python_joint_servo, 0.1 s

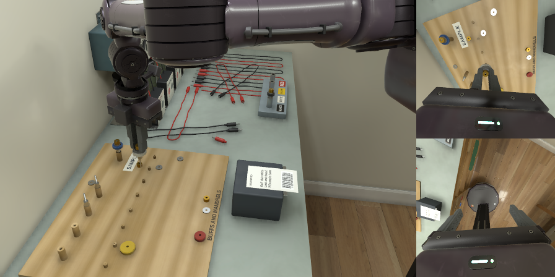R joints 157 23 -123 137 -43 40 -157, 300 -67 323, 0 0 -100, 0 -100 0, 110. L joints 65 102 -79 98 -75 3 38, 308 572 145, 0 0 -100, -74 -67 0, 13. Torso joints 828. Base. Camera -377 631 635, 78 -25 -58, -30 -95 1
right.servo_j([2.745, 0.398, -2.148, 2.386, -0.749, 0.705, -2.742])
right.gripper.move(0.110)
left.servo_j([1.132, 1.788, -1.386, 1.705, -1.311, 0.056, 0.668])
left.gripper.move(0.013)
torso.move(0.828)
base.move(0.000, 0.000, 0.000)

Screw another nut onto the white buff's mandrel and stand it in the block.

left.servo_j([1.140, 1.684, -1.343, 1.778, -1.364, 0.011, 0.913])
left.gripper.move(0.000)
